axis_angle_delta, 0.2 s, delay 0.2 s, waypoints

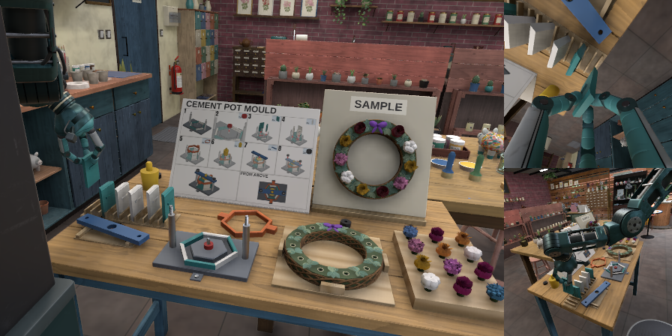R 521 236 164, 27 -1 -96, 5 100 0, 13, tips 0 -19 152, 10 6 150, -13 7 150. Base. Camera -337 -325 520, 92 11 -37, 14 -99 4

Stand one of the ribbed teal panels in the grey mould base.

position: -0.1 -0.4 0.8; rotation: 0.37 -0.02 -0.93 2.7; gripper: 0.0; thumb: 0.0 1.4 -0.7; index: 0.0 -0.5 0.0; middle: 0.8 -1.3 -0.6
